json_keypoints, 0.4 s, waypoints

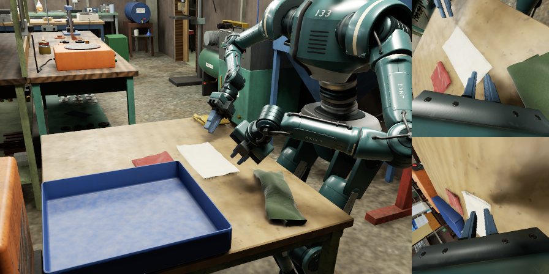R 359 -183 54, 64 35 -69, -67 -20 -72, 17. L 391 91 62, 5 -66 -75, -48 64 -59, 17. Base. Camera 873 958 518, -37 -85 -37, -92 40 2
{"right": {"points": [282.7, -225.0, 136.3, 371.5, -179.8, 67.0, 346.9, -187.1, 40.5]}, "left": {"points": [385.0, 170.2, 152.9, 381.7, 103.4, 51.6, 399.6, 79.5, 73.4]}, "base": [0.0, 0.0, 0.000]}

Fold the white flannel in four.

{"right": {"points": [277.5, -228.1, 152.3, 366.4, -182.9, 83.1, 341.8, -190.2, 56.6]}, "left": {"points": [387.1, 177.8, 168.2, 383.6, 111.1, 66.8, 401.5, 87.2, 88.7]}, "base": [0.2, 0.0, 0.000]}
